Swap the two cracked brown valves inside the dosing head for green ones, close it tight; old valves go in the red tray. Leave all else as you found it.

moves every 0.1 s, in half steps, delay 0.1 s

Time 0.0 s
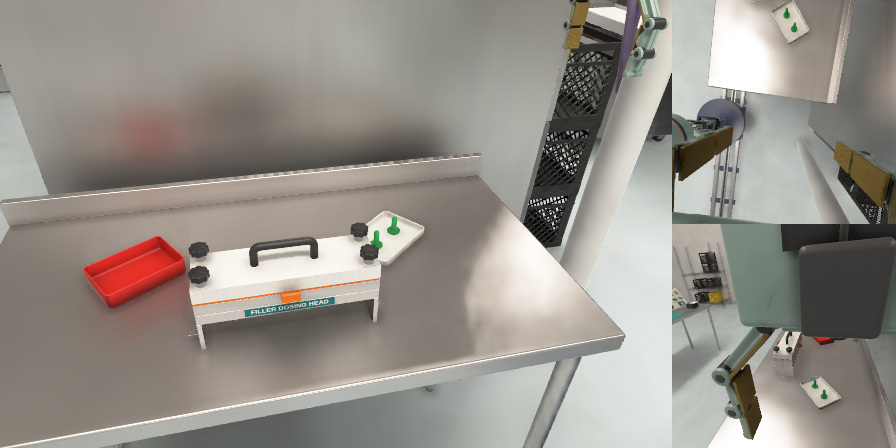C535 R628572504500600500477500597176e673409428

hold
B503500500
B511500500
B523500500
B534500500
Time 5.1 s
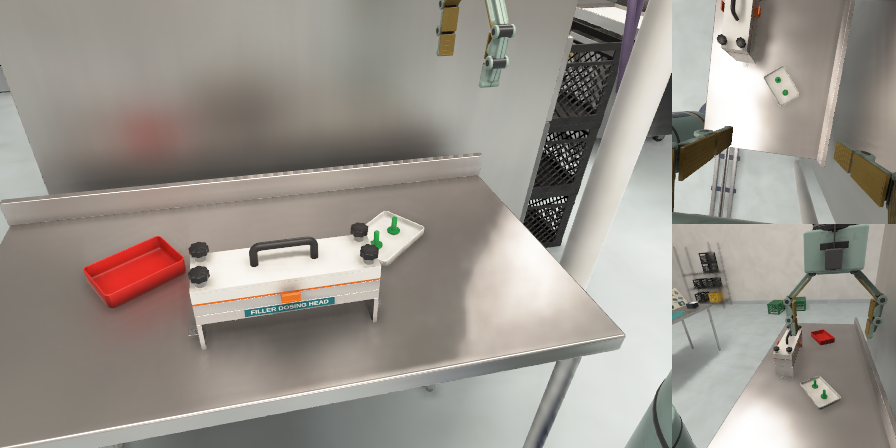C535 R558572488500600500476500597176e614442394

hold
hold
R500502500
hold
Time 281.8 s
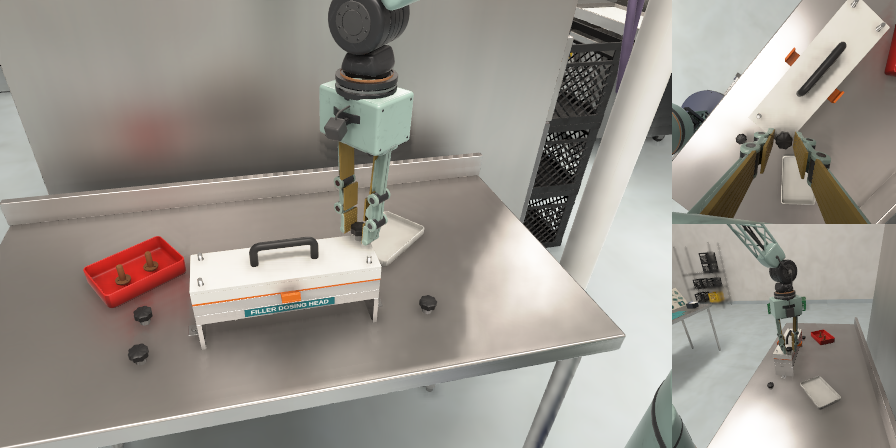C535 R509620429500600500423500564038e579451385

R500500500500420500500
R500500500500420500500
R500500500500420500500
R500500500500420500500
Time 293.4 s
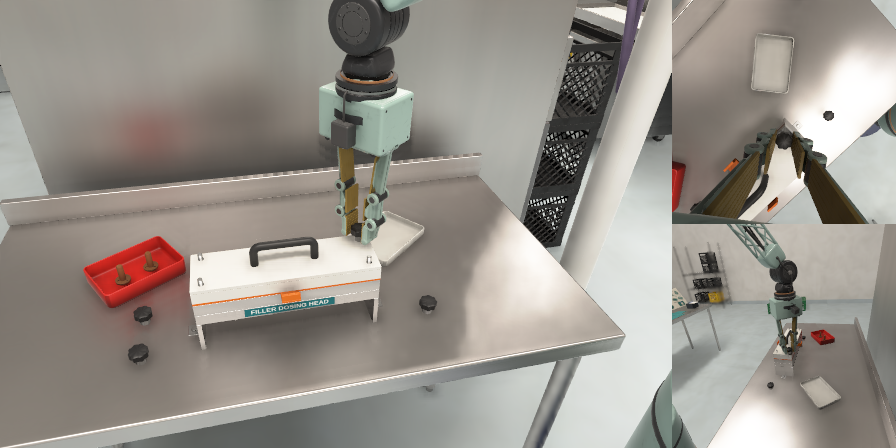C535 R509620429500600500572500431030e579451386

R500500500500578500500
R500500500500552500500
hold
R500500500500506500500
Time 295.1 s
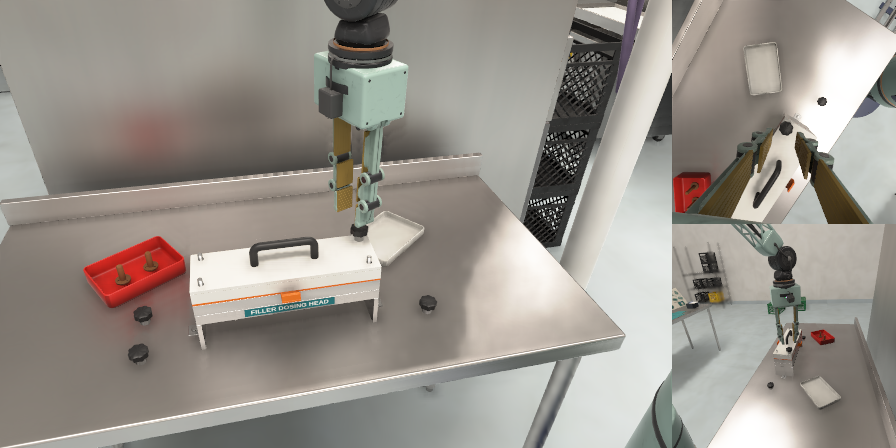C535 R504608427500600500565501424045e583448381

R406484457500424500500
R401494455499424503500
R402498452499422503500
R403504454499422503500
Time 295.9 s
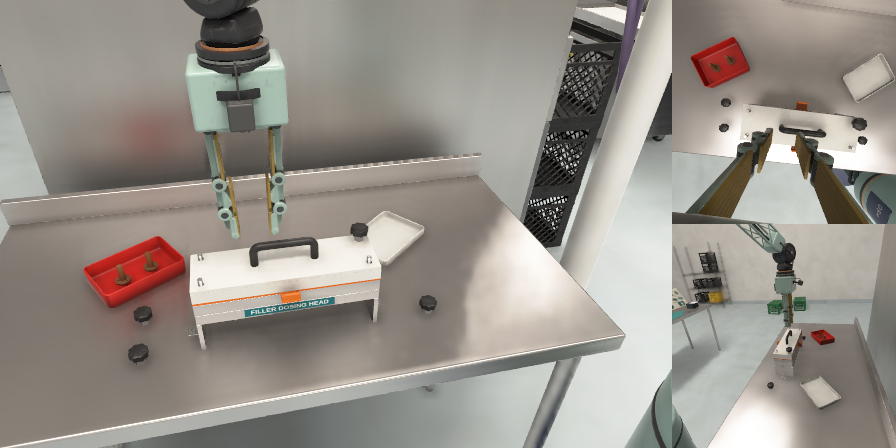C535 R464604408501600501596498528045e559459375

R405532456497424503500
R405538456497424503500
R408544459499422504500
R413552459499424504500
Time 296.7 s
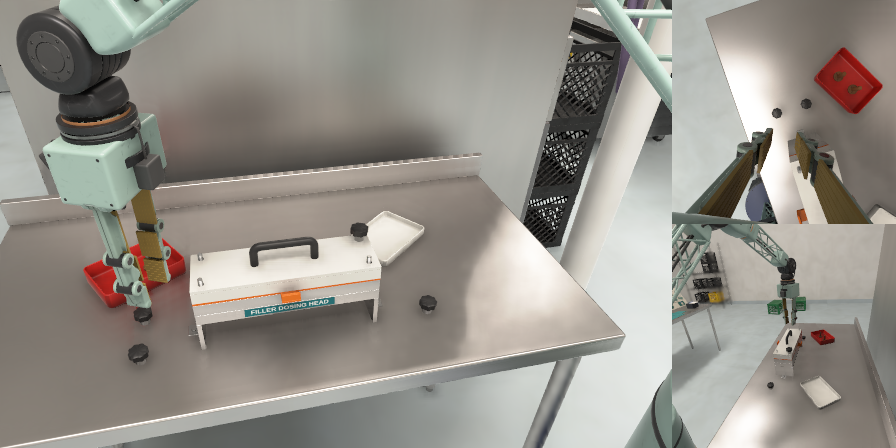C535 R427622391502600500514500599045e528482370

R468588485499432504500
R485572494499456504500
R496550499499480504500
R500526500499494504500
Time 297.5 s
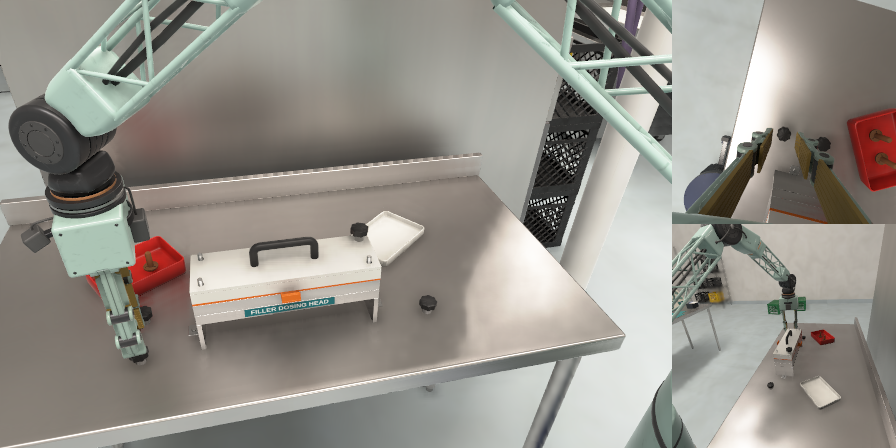C535 R420642387500600500465500594045e517494369

hold
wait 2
R500516500
R498530501
R498540501
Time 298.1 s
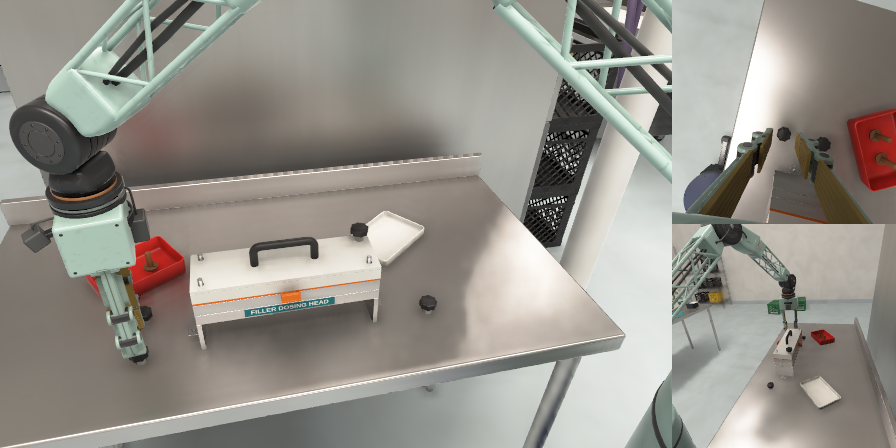C535 R420643387500600500465500594045e517494369

R500538500
R500532500
R500524500
hold
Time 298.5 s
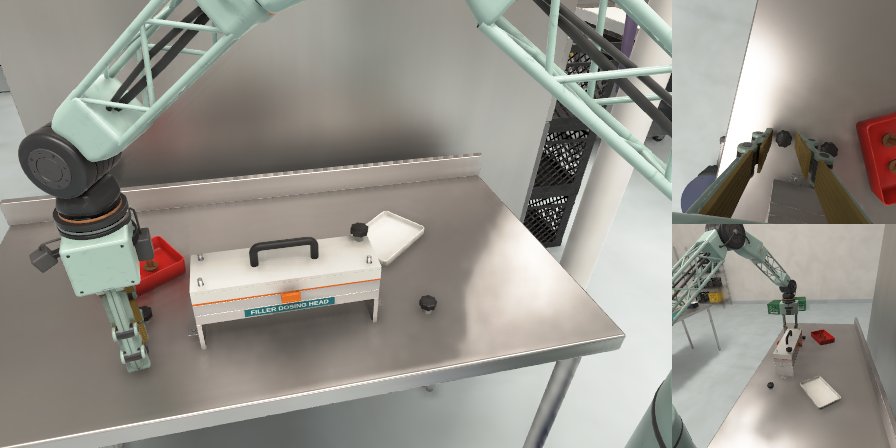C535 R420651387500600500465500594045e514498370

R500504500
hold
R500500500500500500460
R500500500500500500460
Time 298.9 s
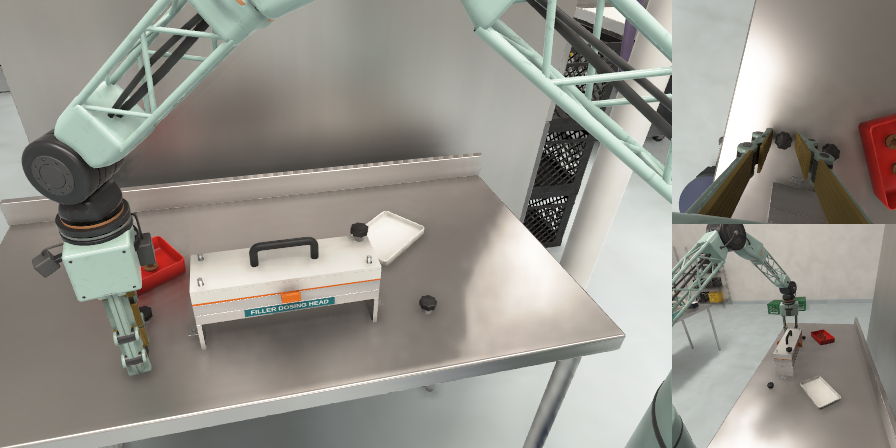C535 R419653387500600500465500594045e513499370

R500500500500500500460
R500500500500500500467
hold
hold
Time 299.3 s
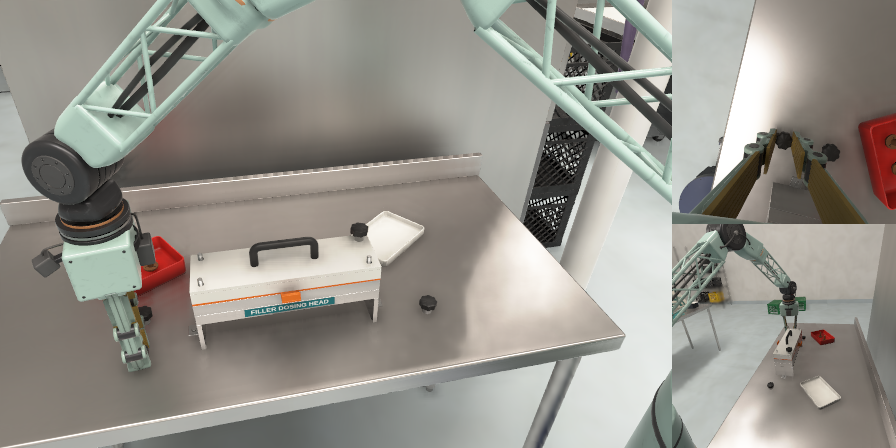C535 R419653387500600500465500594030e513499370

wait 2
R500480500
R500458500500494500500
R505432503500476500500
R510420505500456500500
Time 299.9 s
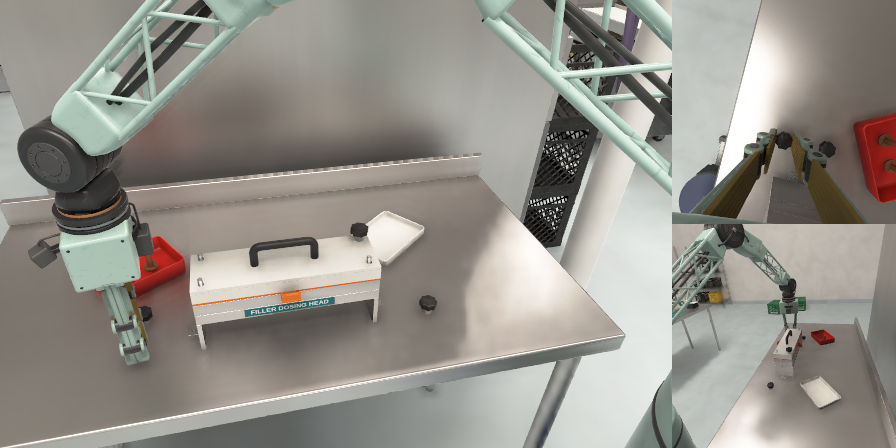C535 R420647387500600500462500592030e515496370

R521414508499440498500
R529416511499430498500
R537422517499426498500
R546426518499426498500
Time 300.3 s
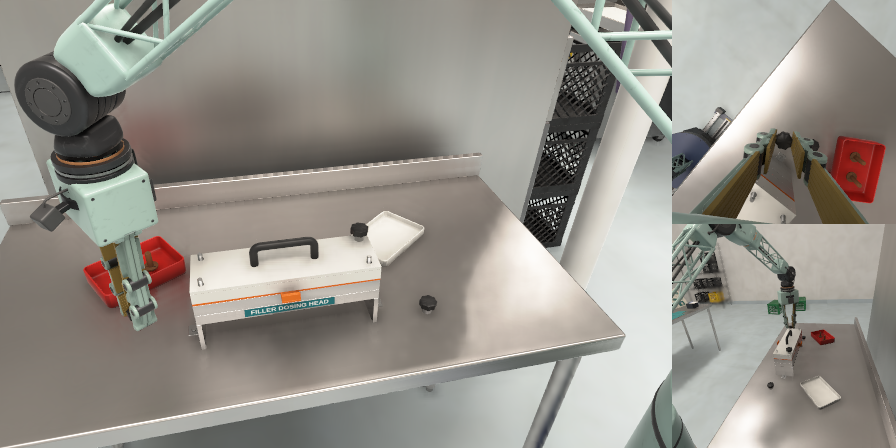C535 R424629389499600500424499565030e524486369

R554432522501424497500
R561440524501424497500
R566454527501426496500
R566468527501428496500
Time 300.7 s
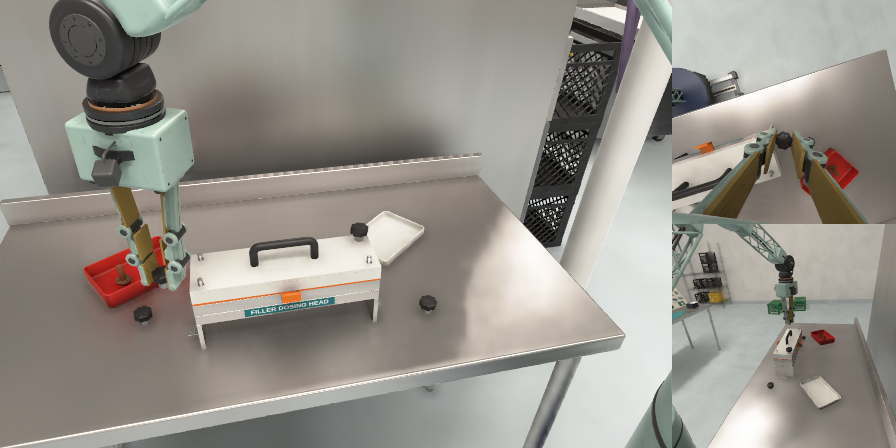C535 R436615394498600500401498515030e536474370

R551492521501434496500
R534510514501448496500
R515522508501470497500
R505520503
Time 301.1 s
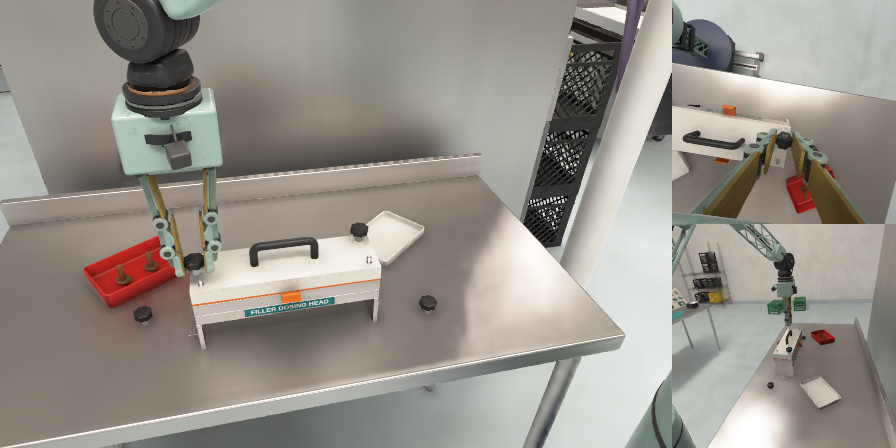C535 R446614398500600500404500472030e544468372

R500512500500498500500
hold
R500500500
hold
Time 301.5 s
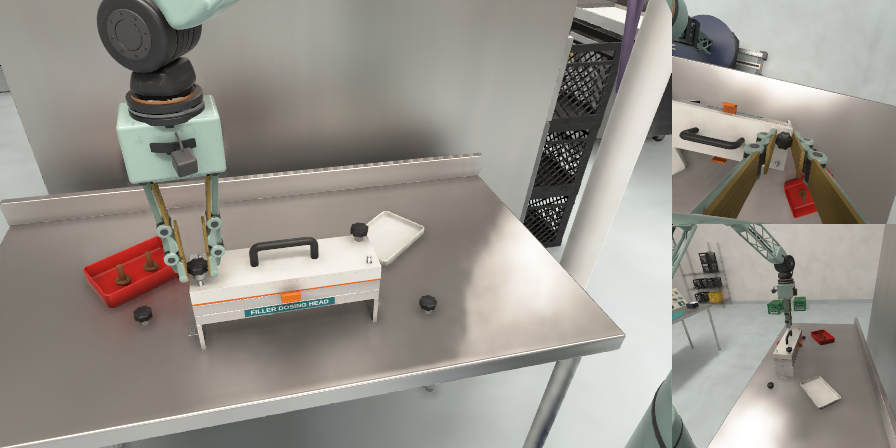C535 R446616398500600500405500470030e543469372

R500502500
R500506500
R499512498
R499516498
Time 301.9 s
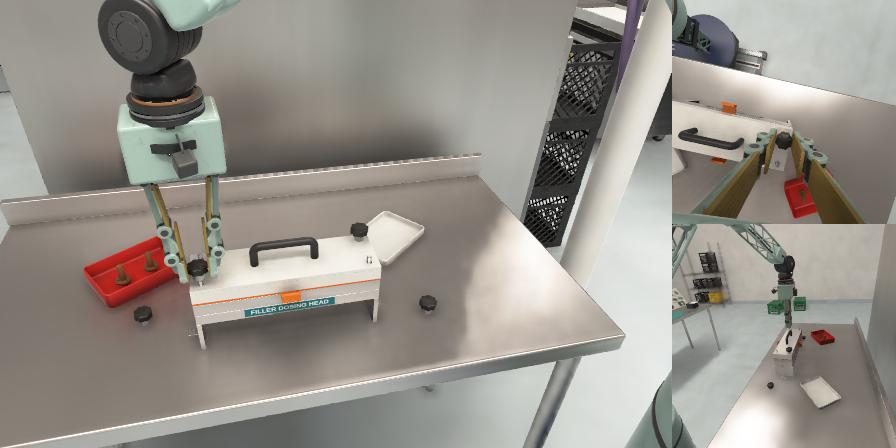C535 R446617398500600500405500470030e543469373

R500514500
R500508500
hold
hold
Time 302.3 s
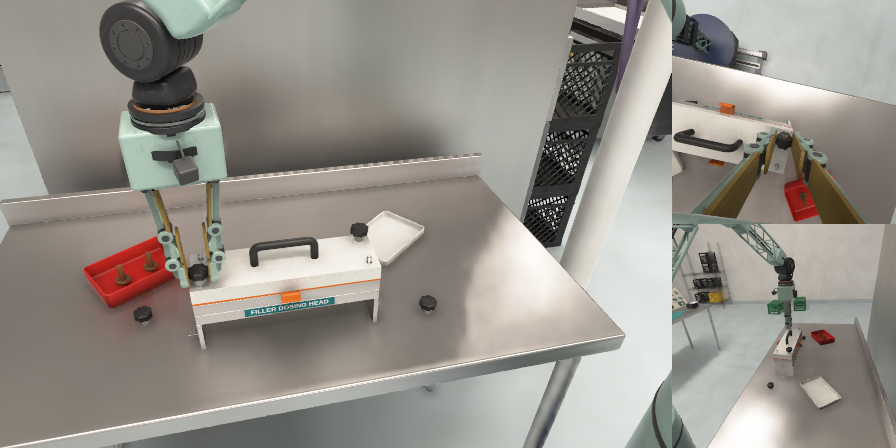C535 R446619398500600500405500470030e542470373

R500504500500534500500
R500504500500566500500
R500504500500580500500
R498504501500582500500
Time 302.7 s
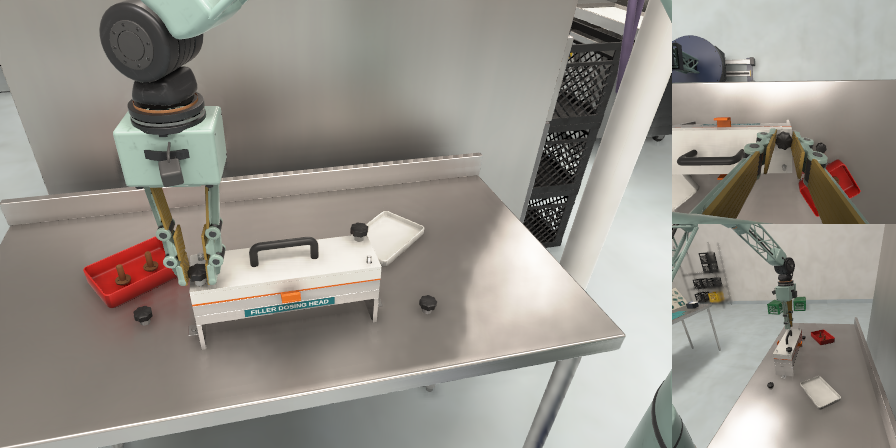C535 R446619398500600500400500500030e542470373

R498504501500582500500
R500504500500580500500
R500504500500580500500
R500504500500582500500
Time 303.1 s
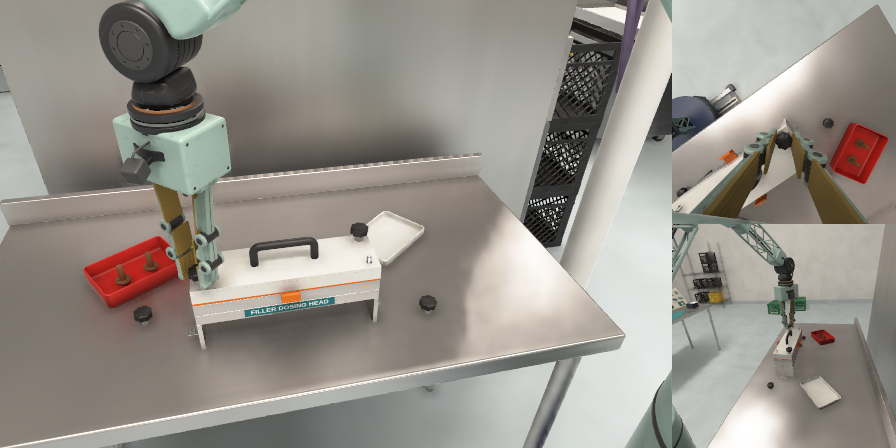C535 R446619398500600500417500556030e542470373

R498504501500582500500
R498504501500580500500
R498504501500580500500
R500504500500582500500
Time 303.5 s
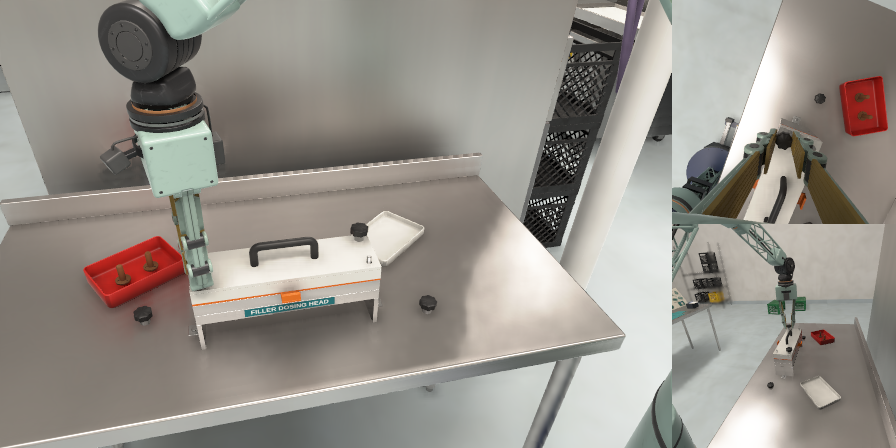C535 R446619398500600500463500593030e542470373

R500504500500582500500
R500504500500582500500
R500504500500582500500
R500504500500580500500
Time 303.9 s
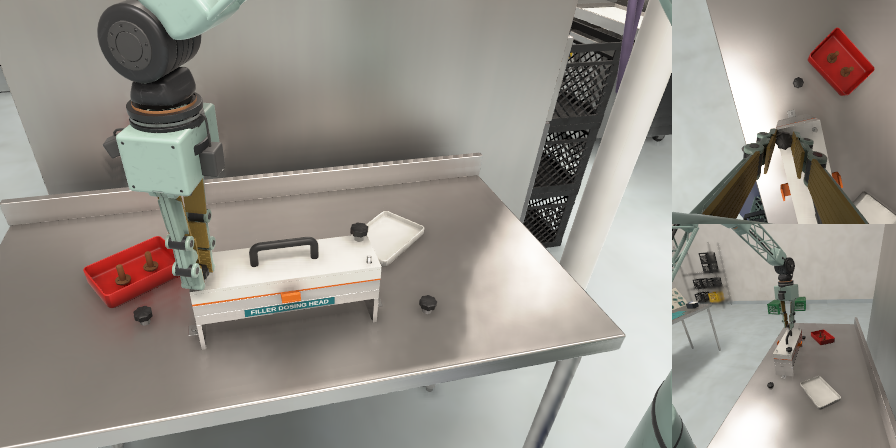C535 R446619398500600500522500598030e542470373

R500504500500580500500
R500504500500582500500
R500504500500582500500
R500504500500580500500
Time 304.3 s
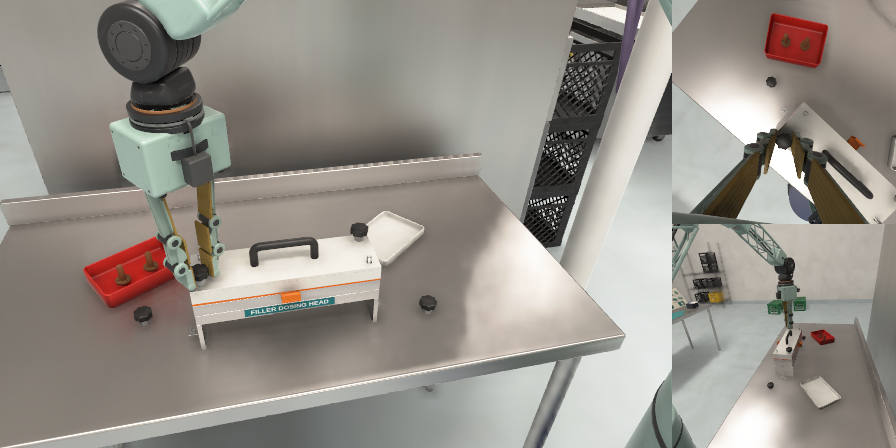C535 R446619398500600500573500568030e542470373

R500504500500580500500
R500504500500582500500
R500504500500582500500
R500504500501582502500
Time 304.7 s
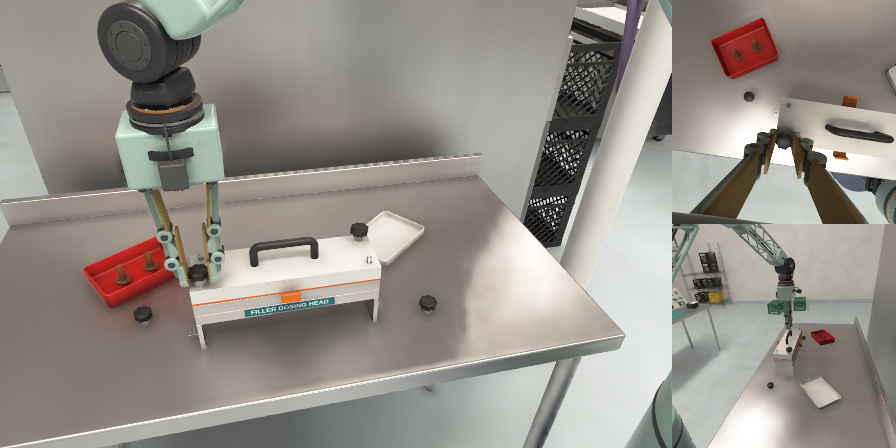C535 R446619398500600500599500516030e542470373

R500504500500580500500
R500504500500582500500
R500504500501582502500
R500504500500580500500
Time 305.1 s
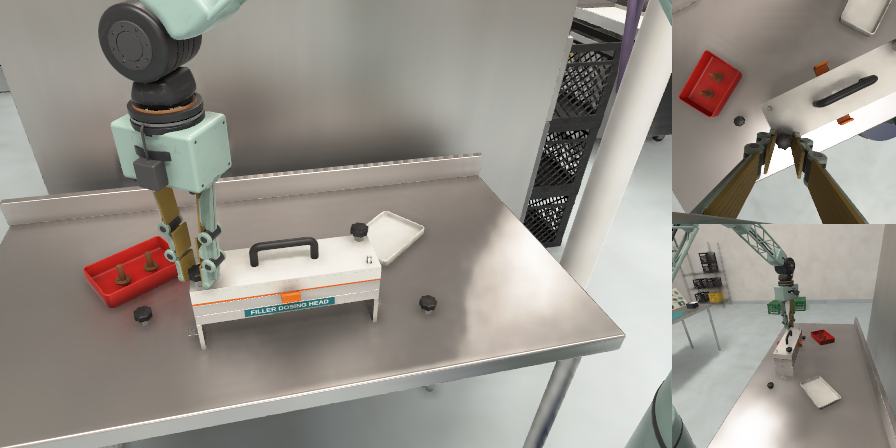C535 R446619398500600500590500457030e542470373

R500504500500580500500
R500504500501582502500
R500504500501582502500
R500504500500580500500
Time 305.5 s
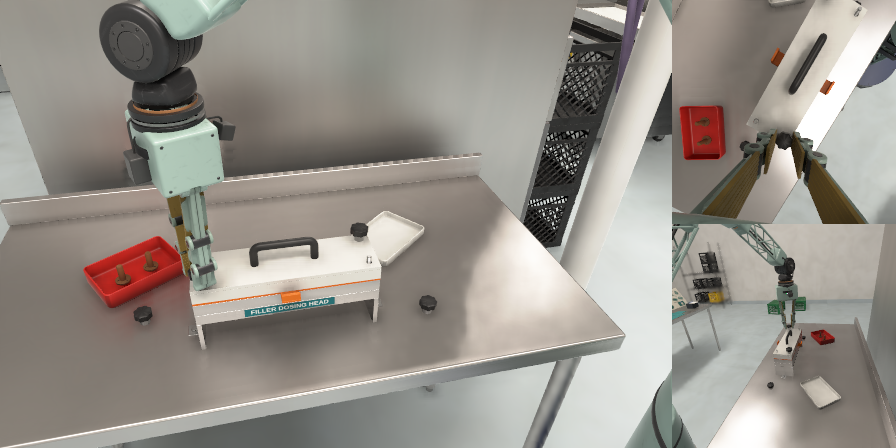C535 R446619398500600500551500414030e542470373

R500504500500580500500
R500504500500576500500
R500504500500548500500
R500504500500518500500
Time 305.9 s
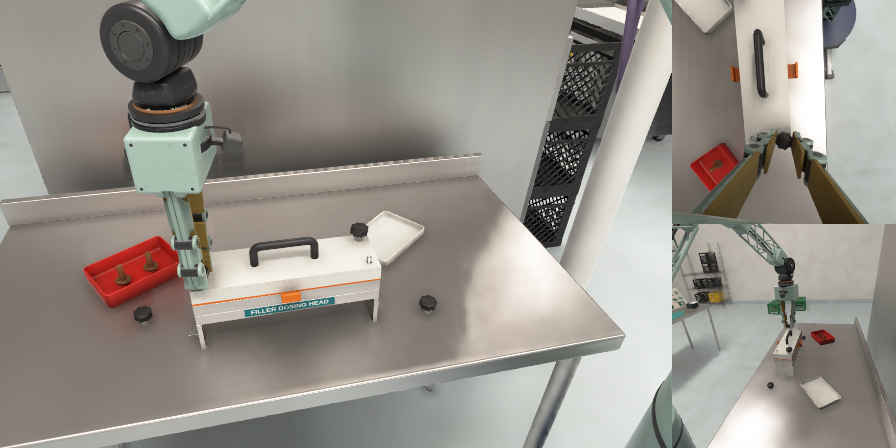C535 R446619398500600500498500400030e542470373

hold
hold
R500502500500466500510
R498502501500434500508
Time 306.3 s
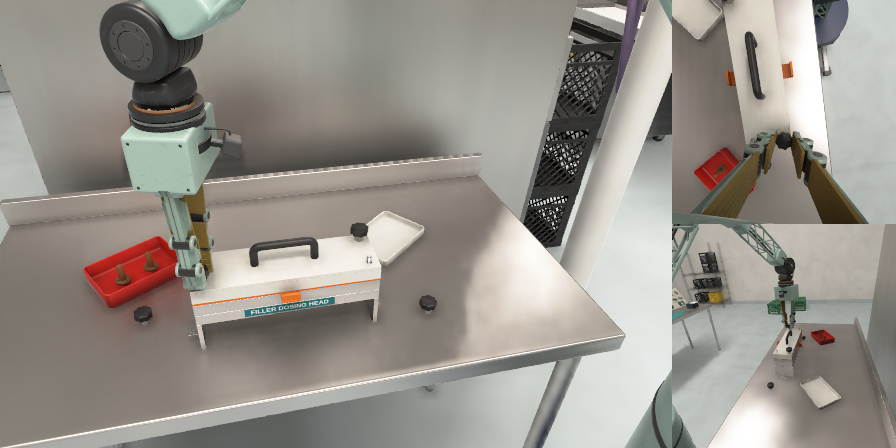C535 R446619398500600500497500400030e542470373

R498500501500420500500
R500500500500420500500
R500498500500422500500
R500500500500422500500
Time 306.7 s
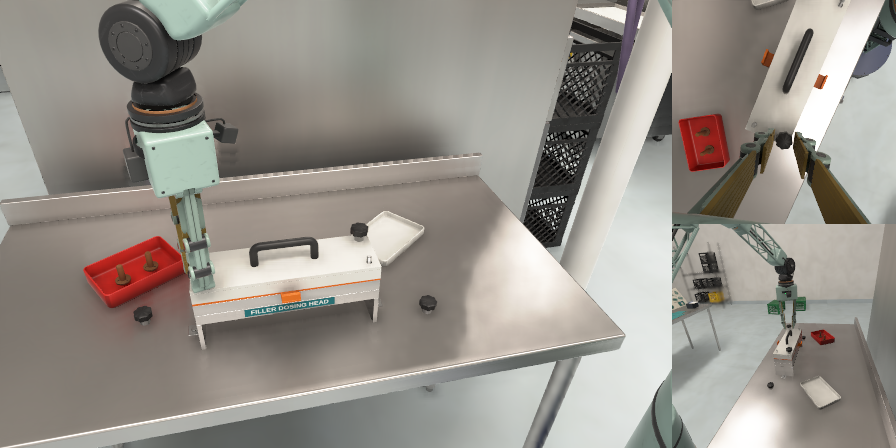C535 R446619398500600500553500415038e542470373

R500500500500420500500
R500500500500420500500
R500500500500422500500
R500500500500422500500
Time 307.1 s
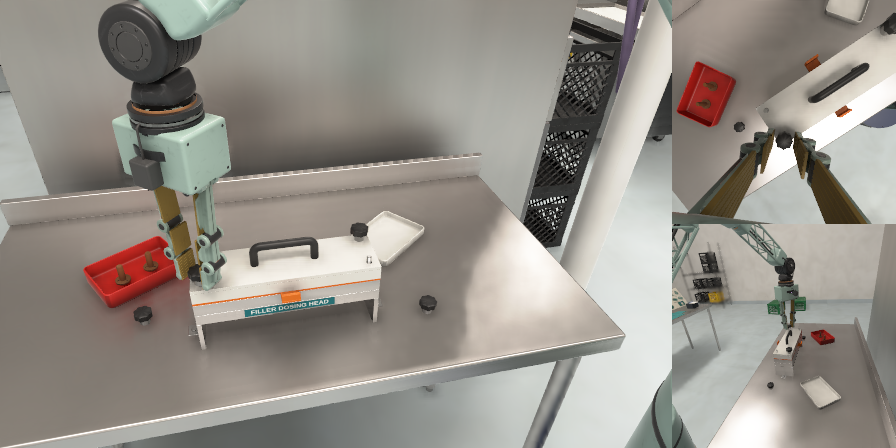C535 R446619398500600500591500459038e542470373

R500500500500422500500
R500500500500422500500
R500500500500422500500
R500500500500422500500
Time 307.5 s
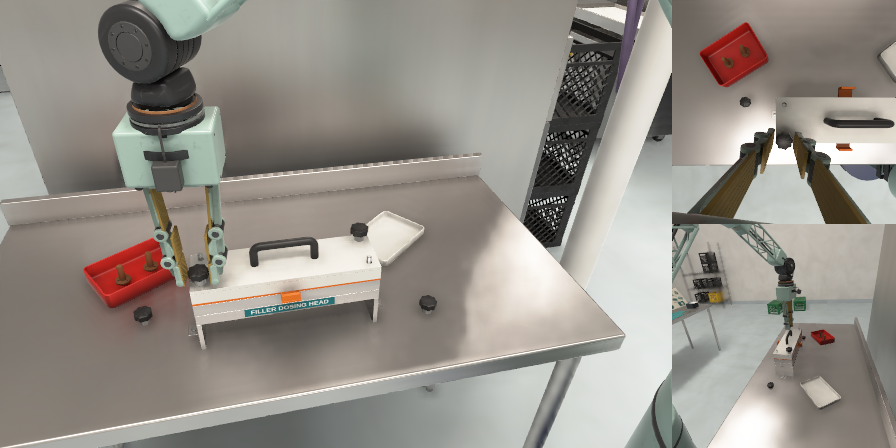C535 R446619398500600500599500516038e542470373

R500500500500420500500
R500500500500420500500
R500500500500422500500
R500500500500422500500
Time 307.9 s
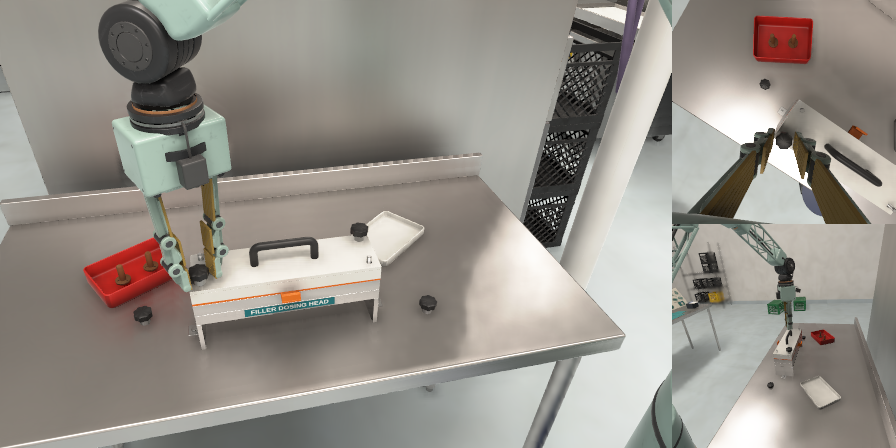C535 R446619398500600500573500568038e542470373

R500500500500422500500
R500500500500422500500
R500500500500422500500
R500500500500422500500
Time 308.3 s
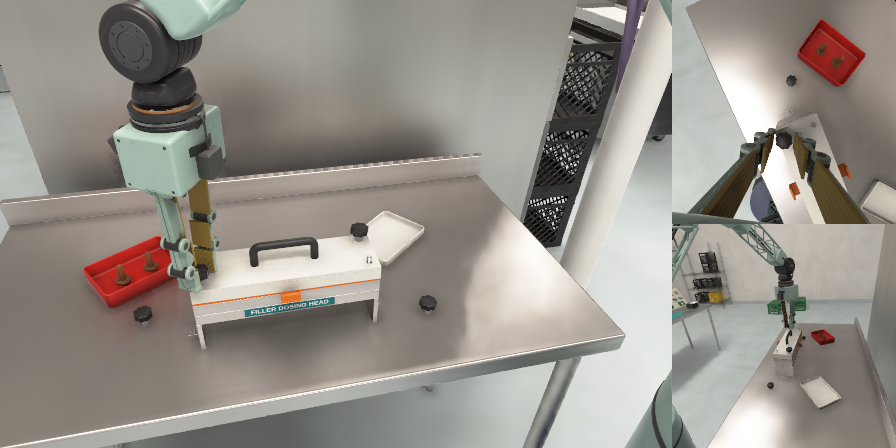C535 R446619398500600500523500597038e542470373

R500500500500420500500
R500500500500422500500
R500500500500422500500
R500500500500422500500
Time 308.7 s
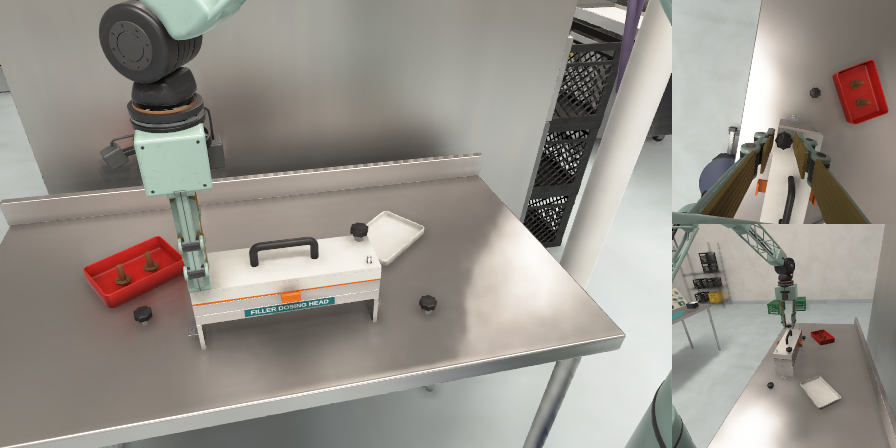C535 R446619398500600500465500594038e542470373

R500500500500420500500
R500500500500422500500
R500500500500422500500
R500500500500422500500
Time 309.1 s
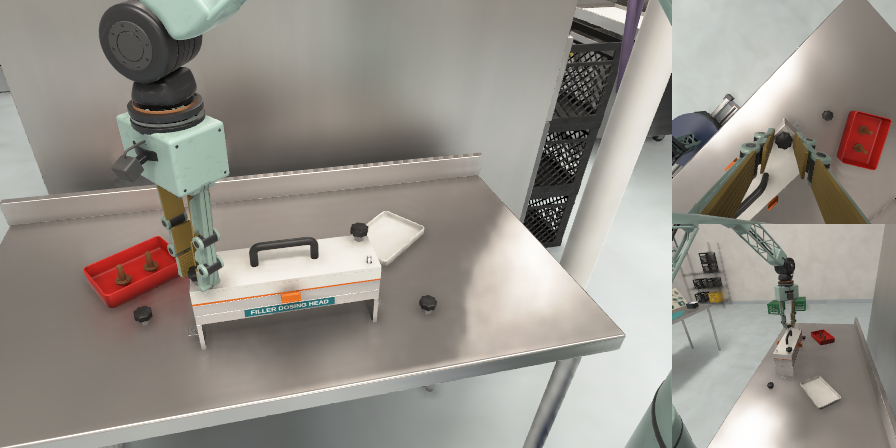C535 R446619398500600500419500559038e542470373

R500500500500420500500
R500500500500422500500
R500500500500422500500
R500500500500422500500
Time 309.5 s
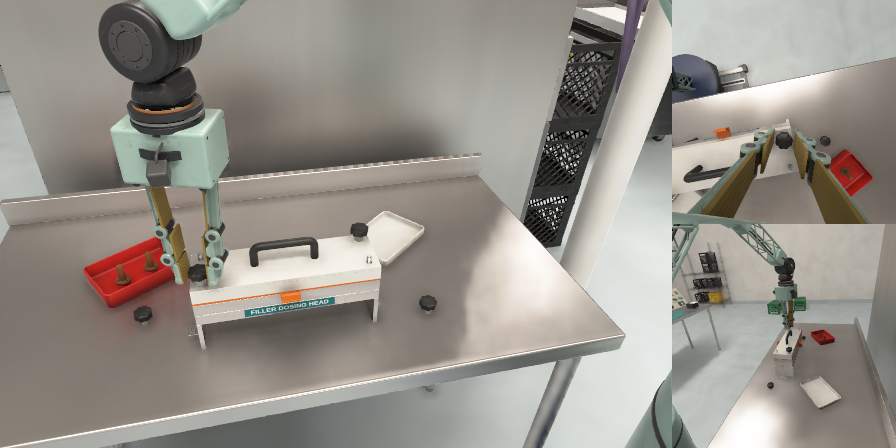C535 R446619398500600500400500504038e542470373

R500500500500422500500
R500500500500422500500
R500500500500420500500
R500500500500432500462
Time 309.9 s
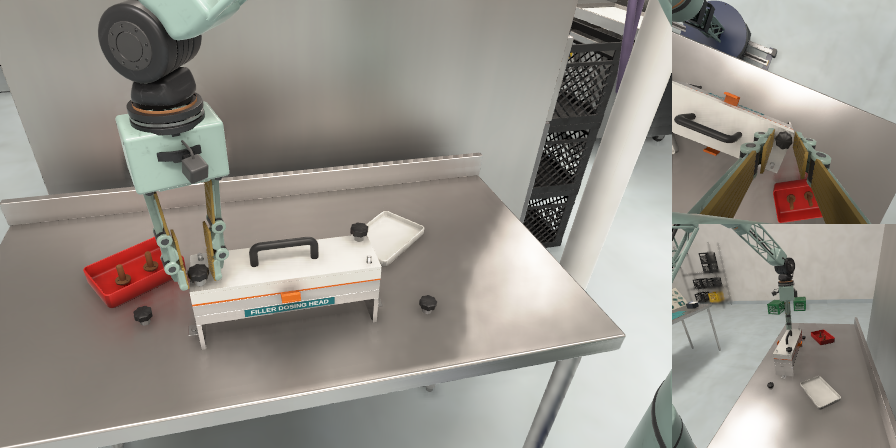C535 R446619398500600500415500448038e542470373

R500500500500486500500
R500500500500546500500
R500500500500576500500
R500500500500580500500
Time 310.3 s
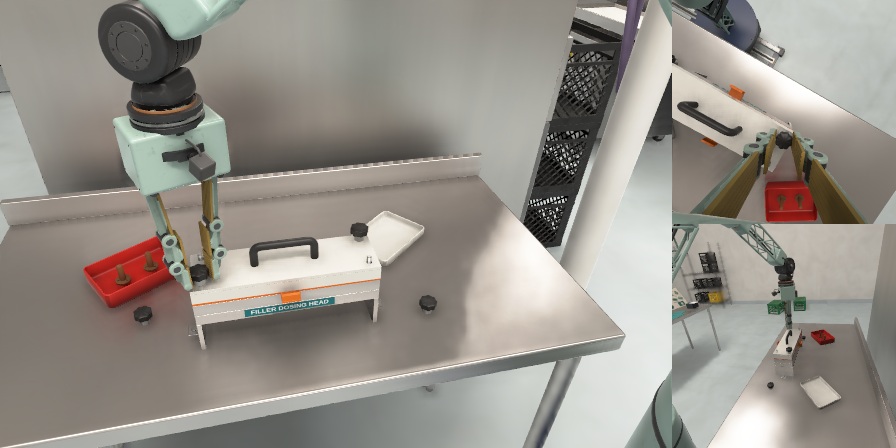C535 R446619398500600500414500449030e542470373

R500500500500580500500
R500500500500580500500
R500500500500580500500
R500500500500578500500
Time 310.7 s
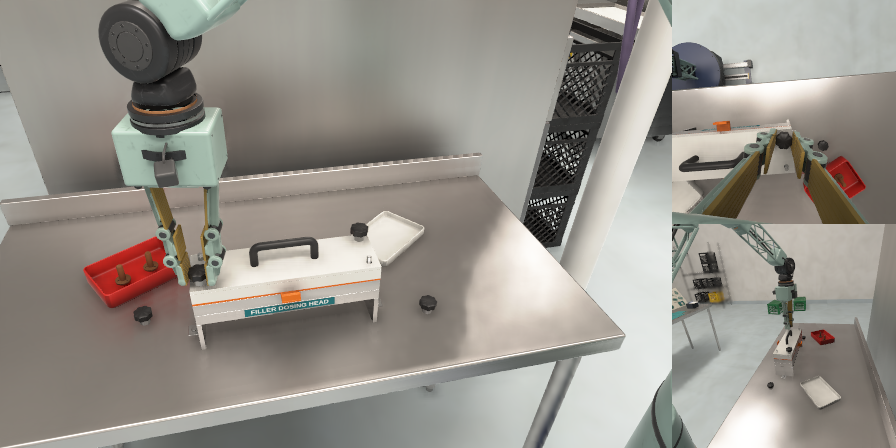C535 R446619398500600500400500507030e542470373

R500500500500578500500
R500500500500580500500
R500500500500580500500
R500500500500578500500
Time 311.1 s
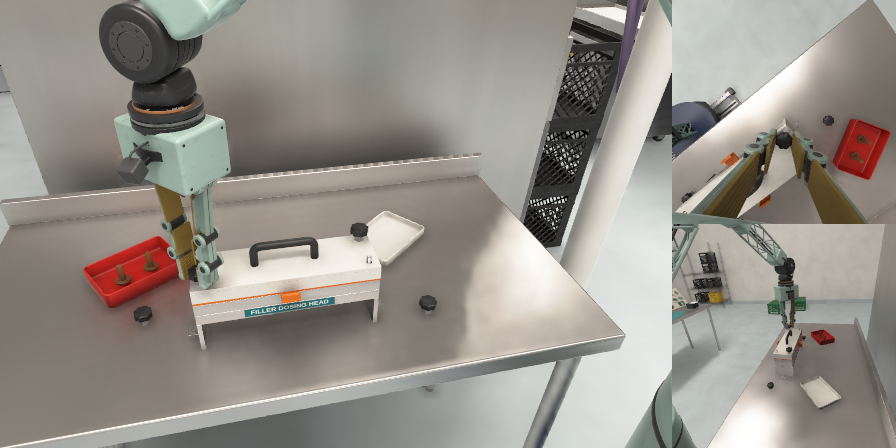C535 R446619398500600500421500561030e542470373

R500500500500578500500
R500500500500578500500
R500500500500578500500
R500500500500578500500
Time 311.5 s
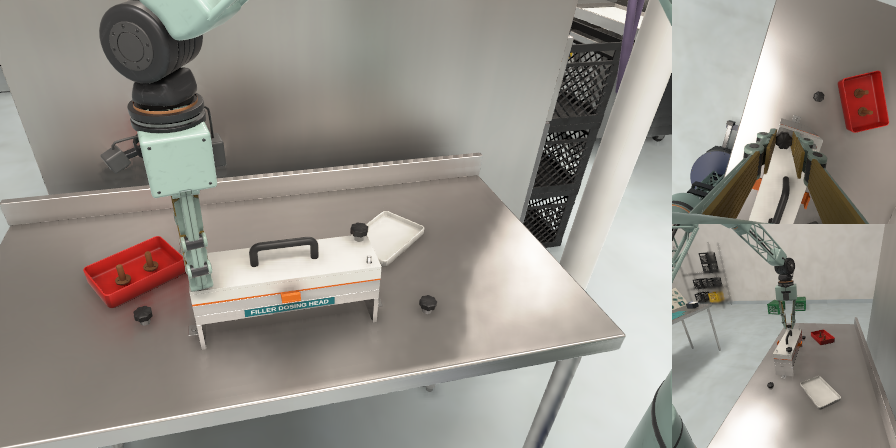C535 R446619398500600500468500595030e542470373

R500500500500580500500
R500500500500580500500
R500500500500578500500
R500500500500578500500
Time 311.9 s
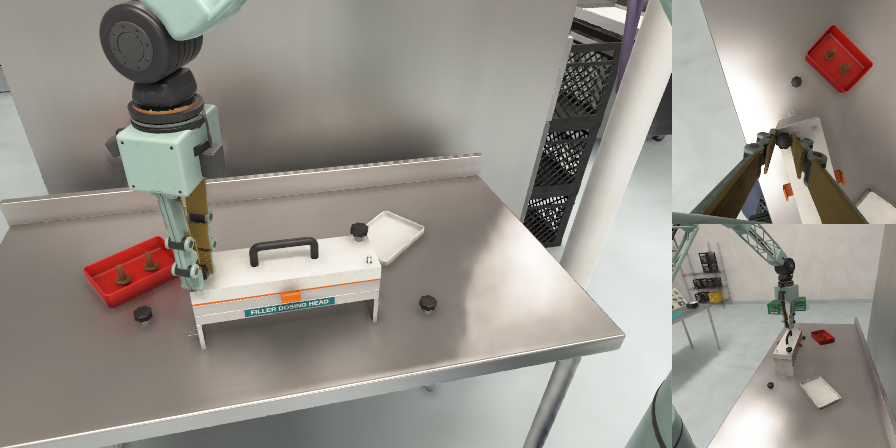C535 R446619398500600500526500597030e542470373

R500500500500580500500
R500500500500578500500
R500500500500578500500
R500500500500578500500
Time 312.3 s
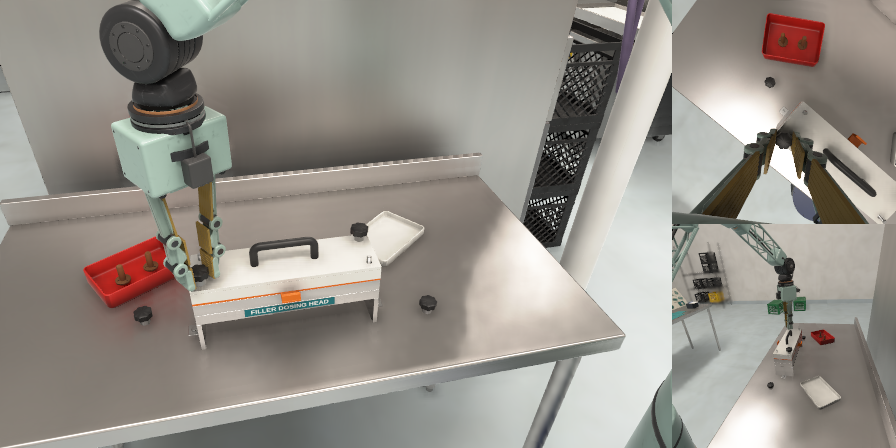C535 R446619398500600500575500566030e542470373

R500500500500578500500
R500500500500578500500
R500500500500580500500
R500500500500580500500
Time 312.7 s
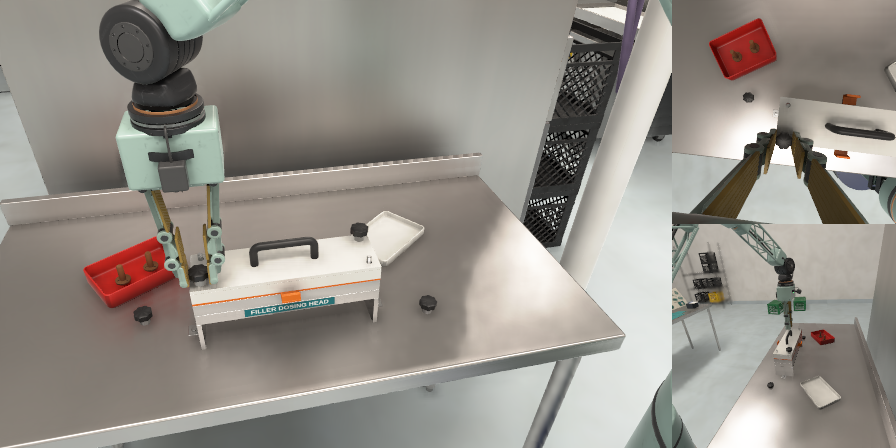C535 R446619398500600500599500513030e542470373

R500500500500578500500
R500500500500578500500
R500500500500580500500
R500500500500580500500
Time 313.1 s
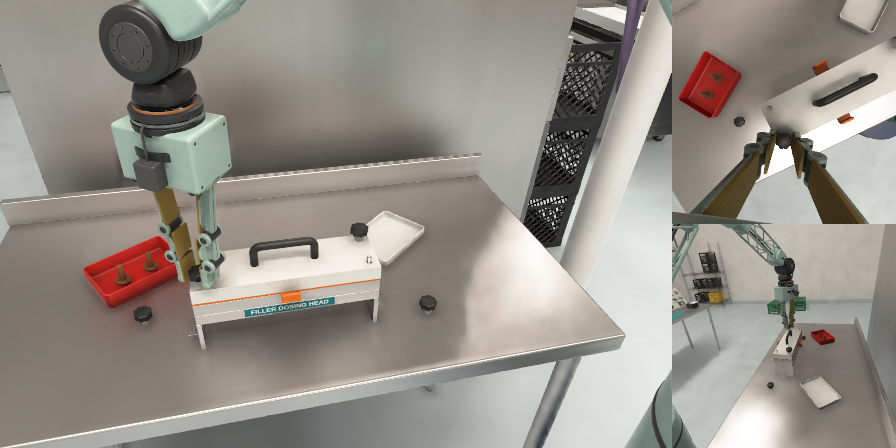C535 R446619398500600500590500456030e542470373

R500500500500578500500
R500500500500578500500
R500500500500578500500
R500500500500580500500
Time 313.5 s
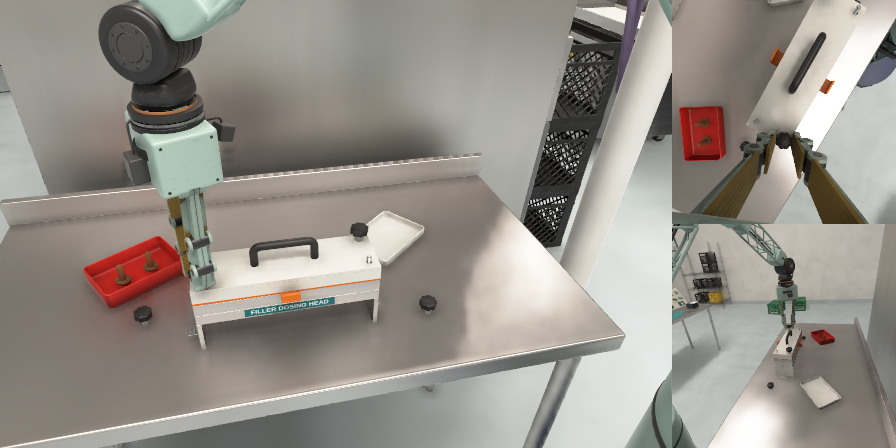C535 R446619398500600500550500414030e542470373

R500500500500580500500
R500500500500572500500
R500500500500546500500
hold
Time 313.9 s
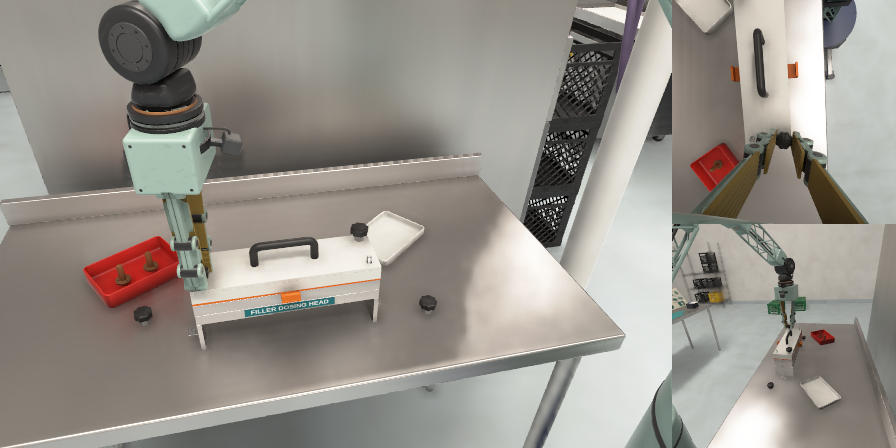C535 R446619398500600500498500400030e542470373

hold
hold
R500500500500468500510
R500500500500434500508
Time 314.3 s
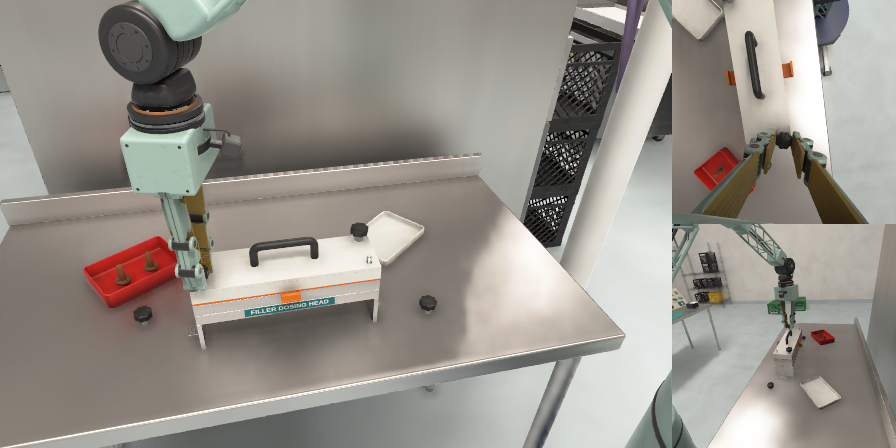C535 R446619398500600500497500400030e542470373

R500500500500420500500
R500500500500420500500
R500500500500422500500
R500500500500422500500
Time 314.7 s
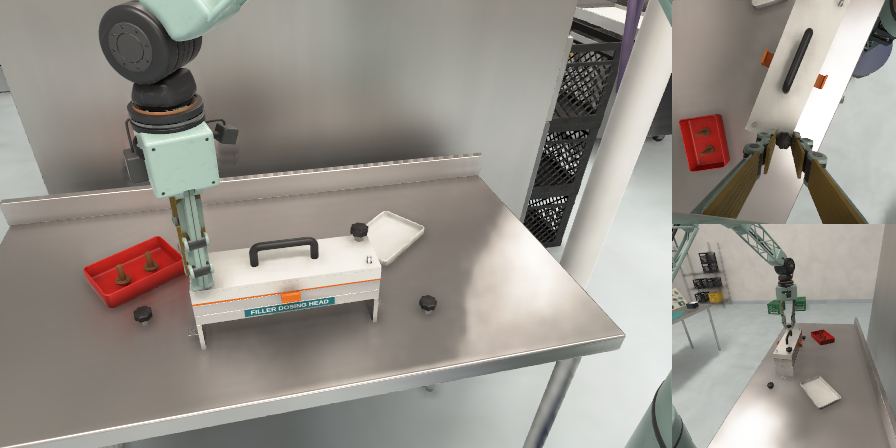C535 R446619398500600500552500415030e542470373

R500500500500422500500
R500500500500422500500
R500500500500420500500
R500500500500422500500
